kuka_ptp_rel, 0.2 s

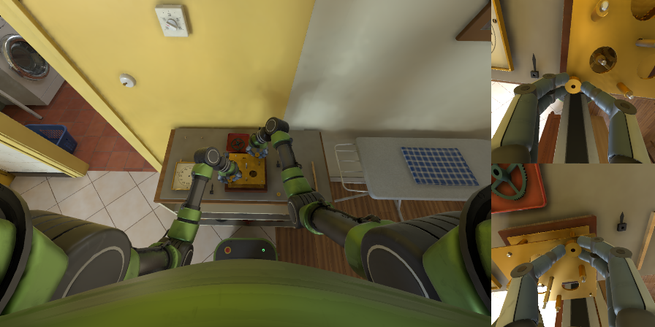R joints -11 18 74 38 -83 104, 574 -60 117, -1 -1 -100, -7 -100 1, 16, tips 0 -19 144, 12 15 146, -12 14 146. L joints -12 -3 102 38 -87 105, 437 76 118, 1 1 -100, 2 -100 -1, 18, tips 0 20 144, 12 -14 146, -12 -15 146. Torso joints 817. Base. Head 0 63. Camera 97 0 953, 45 0 -89, 0 -100 0

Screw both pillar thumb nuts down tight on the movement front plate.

R: PTP_REL {A1 -1.71, A2 -2.97, A3 4.03, A4 -8.14, A5 9.85, A6 18.89}
R: GRIP(1.6)
R: SET_thumb({thumb_x 0.0, thumb_y -1.2, thumb_z 0.0})
R: SET_index({index_x 0.0, index_y 1.5, index_z -0.1})
L: PTP_REL {A1 -0.85, A2 3.47, A3 -3.86, A4 -1.00, A5 -11.10, A6 -13.95}
L: GRIP(2.7)
L: SET_thumb({thumb_x 0.0, thumb_y -0.1, thumb_z 0.0})
